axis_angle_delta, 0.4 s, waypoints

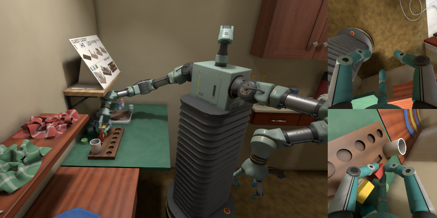R 616 -353 894, 43 64 -64, 90 -20 40, 17, tips 0 -18 147, 11 7 144, -15 10 147. L 245 416 905, 0 0 -100, 50 87 0, 60, tips 0 38 146, 33 -19 146, -33 -19 146. Base. Camera 857 647 1511, -52 -74 -43, -82 57 4

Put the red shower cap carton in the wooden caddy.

right position: 0.0 0.0 0.0; gripper: 2.5; thumb: 0.0 -0.4 0.0; index: 0.4 0.3 0.0; middle: -0.4 0.2 0.0
left position: 0.0 0.0 0.0; gripper: 6.0; thumb: 0.0 0.0 0.0; index: 0.0 0.0 0.0; middle: 0.0 0.0 0.0
base: 0.0 0.0 0.0
